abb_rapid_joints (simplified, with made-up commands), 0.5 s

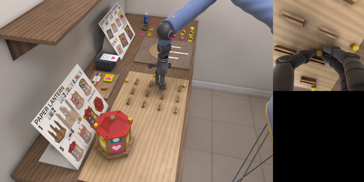R joints 106 54 -126 111 -68 -1 -143, 685 -399 832, 1 -5 -100, 30 -95 5, 22, tips 0 -23 176, 15 21 178, -15 22 178. Torso joints 685. Base. Camera 551 764 1742, 18 -75 -64, -97 -25 1
MoveAbsJ [106.0,53.5,-125.5,110.7,-68.0,-1.4,-143.2], v10, fine, tool0;
g_MoveTo 21.7;
Set_thumb [0.0,-22.6,176.2];
Set_index [15.2,21.3,177.7];
Set_middle [-15.2,21.9,177.8];
Set_torso [685.4];
Set_base [0.0,0.0,0.0];

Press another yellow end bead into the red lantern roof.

MoveAbsJ [105.8,53.5,-125.6,110.7,-67.8,-1.8,-143.2], v10, fine, tool0;
g_MoveTo 14.8;
Set_thumb [0.0,-19.3,176.1];
Set_index [15.2,17.3,177.7];
Set_middle [-15.2,17.9,177.8];
Set_base [0.1,0.1,0.0];
